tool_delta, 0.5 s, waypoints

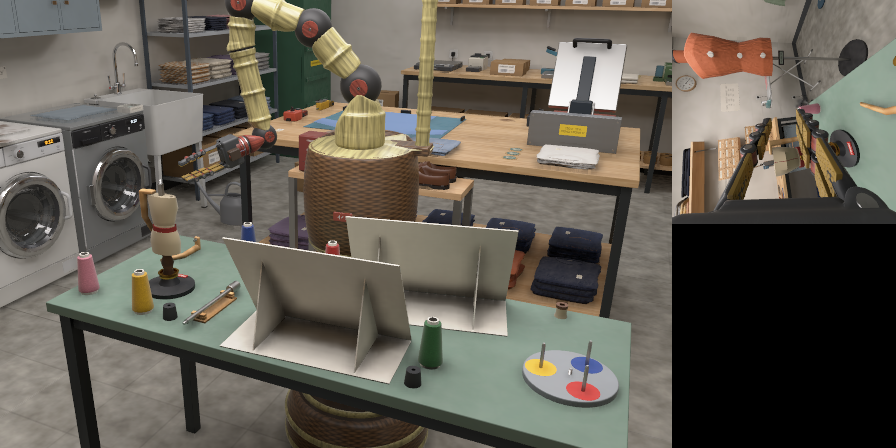R -448 527 1874, -79 26 -55, 20 97 16, 40. Base. Camera 805, 0 35 94, 100 -1 0

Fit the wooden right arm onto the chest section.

R514556490498485437500 B500500500
